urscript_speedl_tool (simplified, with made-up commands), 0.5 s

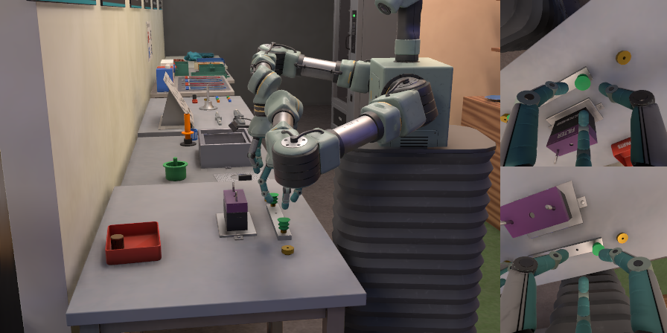R 37 431 1565, 0 100 1, 63 0 77, 53, tips 0 -34 146, 30 17 146, -30 17 146. L 80 473 1392, 0 100 0, 10 0 -100, 54, tips 0 35 147, 30 -17 147, -30 -18 147. Base. Camera 579, 0 27 96, 100 1 0

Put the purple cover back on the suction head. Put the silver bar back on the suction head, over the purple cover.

right: speedl(in_tool([0.008, 0.067, 0.117, 0.01, -0.01, 0.40]), a=5)
right: rq_move(158)
right: set_thumb([0.000, 0.000, 0.000])
right: set_index([0.000, 0.000, 0.000])
right: set_middle([0.000, 0.000, 0.000])
left: speedl(in_tool([0.002, -0.002, 0.031, 0.00, 0.00, 0.00]), a=5)
left: rq_move(158)
left: set_thumb([0.000, 0.000, 0.000])
left: set_index([0.000, 0.000, 0.000])
left: set_middle([0.000, 0.000, 0.000])
set_base([0.000, 0.000, 0.000])
